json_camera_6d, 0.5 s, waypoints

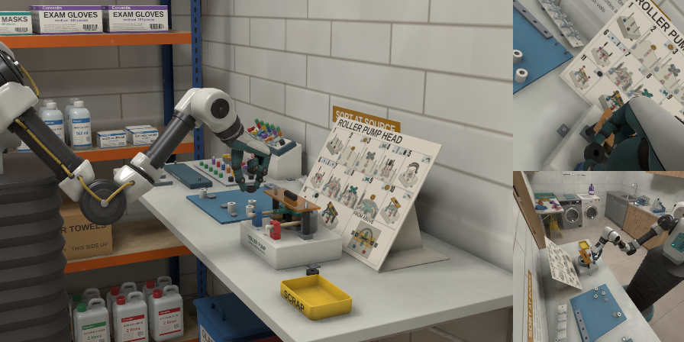R -16 32 1577, 1 97 24, 82 -14 55, 9, tips 15 31 124, 15 66 125, 7 44 66, -9 40 58, -21 40 53. Base. Camera 554, 0 -97 -24
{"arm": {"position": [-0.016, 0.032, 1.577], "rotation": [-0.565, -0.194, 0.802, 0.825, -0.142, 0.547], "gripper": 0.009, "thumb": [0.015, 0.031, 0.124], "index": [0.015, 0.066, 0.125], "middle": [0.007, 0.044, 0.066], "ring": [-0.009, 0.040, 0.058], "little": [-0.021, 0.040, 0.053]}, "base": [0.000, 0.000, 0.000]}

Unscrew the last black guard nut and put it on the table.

{"arm": {"position": [-0.088, 0.140, 1.569], "rotation": [-0.567, -0.198, 0.800, 0.824, -0.137, 0.550], "gripper": 0.000, "thumb": [0.017, 0.047, 0.119], "index": [0.018, 0.050, 0.120], "middle": [0.007, 0.045, 0.063], "ring": [-0.011, 0.043, 0.056], "little": [-0.021, 0.041, 0.051]}, "base": [0.000, 0.000, 0.000]}
